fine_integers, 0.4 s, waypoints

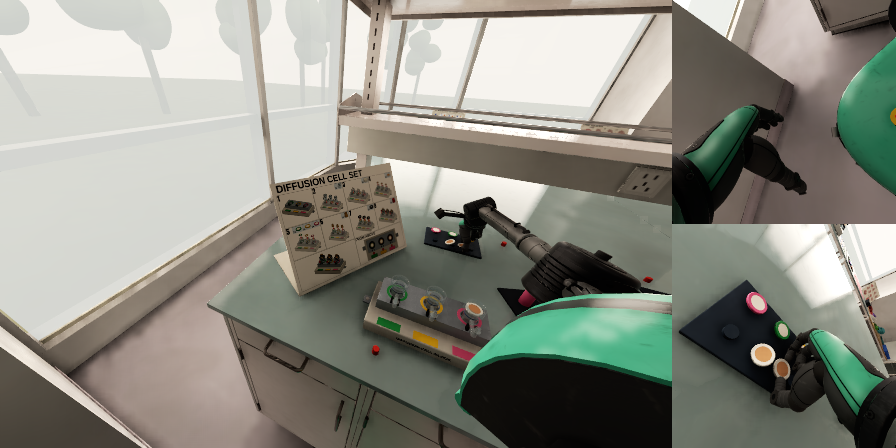R 404 -797 859, -22 -10 -97, 59 -81 -5, 16, tips 18 24 107, 17 67 108, 6 43 71, -10 40 63, -21 40 56. L 131 312 419, -13 16 -98, -99 7 14, 96, tips 15 12 123, 21 -106 124, 4 -106 125, -13 -107 122, -28 -104 102. Base. Head -32 28. Camera 122 -48 1343, 70 -47 -54, -53 -85 5
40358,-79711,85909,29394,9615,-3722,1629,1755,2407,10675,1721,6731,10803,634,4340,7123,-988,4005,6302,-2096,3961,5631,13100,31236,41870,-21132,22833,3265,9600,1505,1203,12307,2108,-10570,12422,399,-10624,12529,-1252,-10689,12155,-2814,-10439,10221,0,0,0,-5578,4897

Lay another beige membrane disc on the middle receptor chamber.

40429,-77488,88979,29511,9434,-3486,144,1697,2755,10544,1822,6228,10590,635,4344,6726,-988,4006,5952,-2098,3956,5438,13106,31238,41866,-21134,22833,3264,9600,1501,1201,12308,2111,-10566,12423,400,-10620,12530,-1255,-10689,12155,-2816,-10437,10223,16,11,6,-5578,4897
